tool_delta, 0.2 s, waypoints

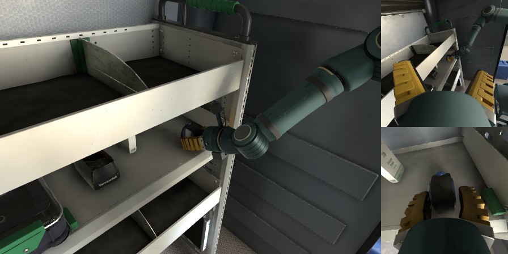R 36 419 592, -64 43 63, 70 0 71, 52. L -125 122 67, 31 7 95, 86 42 -31, 87. Camera 1261, 3 54 84, 100 -5 0

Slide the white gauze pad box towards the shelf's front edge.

R495500489500500500498 L500500500500500500501
